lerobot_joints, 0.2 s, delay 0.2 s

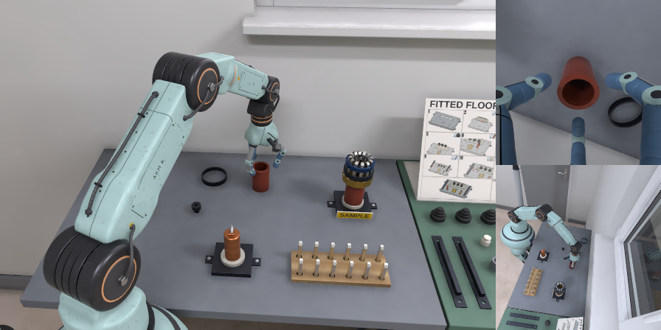R joints 25 48 72 3 56 -117, 558 -266 952, 0 0 -100, 0 100 0, 72, tips 0 -44 147, 38 22 147, -38 22 146. Torso joints 314. Base. Camera -472 -295 1755, 78 5 -62, 6 -100 -1
{"j1.pos": 25.3, "j2.pos": 47.6, "j3.pos": 71.6, "j4.pos": 2.7, "j5.pos": 56.5, "j6.pos": -116.7, "grip.pos": 50, "thumb_x.pos": 0.0, "thumb_y.pos": -43.9, "thumb_z.pos": 146.7, "index_x.pos": 38.1, "index_y.pos": 21.7, "index_z.pos": 146.5, "middle_x.pos": -37.8, "middle_y.pos": 21.7, "middle_z.pos": 146.1, "t1.pos": 313.8, "forward.pos": 0.0, "left.pos": 0.0, "turn_left.pos": 0.0}

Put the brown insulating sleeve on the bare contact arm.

{"j1.pos": 25.3, "j2.pos": 49.8, "j3.pos": 72.1, "j4.pos": 2.8, "j5.pos": 53.8, "j6.pos": -116.8, "grip.pos": 51, "thumb_x.pos": 0.0, "thumb_y.pos": -44.6, "thumb_z.pos": 146.7, "index_x.pos": 37.9, "index_y.pos": 21.5, "index_z.pos": 146.5, "middle_x.pos": -37.7, "middle_y.pos": 21.6, "middle_z.pos": 146.2, "t1.pos": 313.8, "forward.pos": 0.0, "left.pos": -0.1, "turn_left.pos": 0.0}
